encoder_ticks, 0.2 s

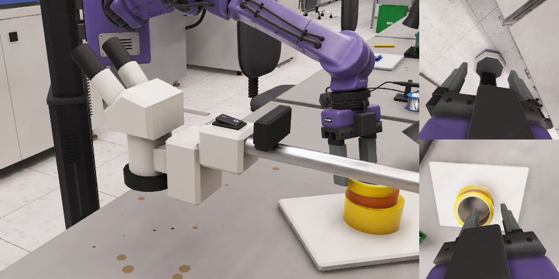R joints 135 65 -5 50 113 65 -154, 409 -786 110, 5 -24 -97, -98 -18 -1, 51. L joints 158 5 31 101 4 -75 56, 462 84 288, 0 0 -100, 0 -100 0, 94. Torso joints 684. Camera -23 -1446 482, 22 90 -38, 97 -24 0
3587,2793,1991,2618,3329,2791,291,51,3847,2108,2397,3193,2093,1193,2688,94,684

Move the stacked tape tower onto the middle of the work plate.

3876,2726,1751,2818,3302,2783,367,51,3849,2108,2398,3194,2094,1192,2688,94,683
